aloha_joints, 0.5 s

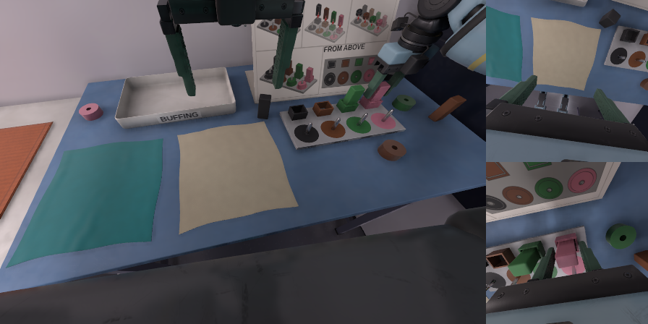R joints 122 55 -78 72 86 -100 13, 592 -451 57, 1 0 -100, 7 -100 0, 46. L joints 152 8 -86 87 119 -98 83, 431 -29 225, 0 0 -100, 0 -100 0, 110. Torso joints 325. Base. Camera 210 -10 362, 54 -7 -84, -14 -99 0
[2.653, 0.135, -1.503, 1.524, 2.078, -1.718, 1.446, 1.00, 2.122, 0.964, -1.357, 1.258, 1.500, -1.749, 0.218, 0.41, 0.325, 0.000, 0.000, 0.000]

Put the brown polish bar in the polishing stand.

[2.653, 0.135, -1.503, 1.524, 2.078, -1.718, 1.446, 1.00, 2.172, 0.959, -1.334, 1.227, 1.501, -1.816, 0.185, 0.45, 0.325, 0.000, 0.000, 0.000]
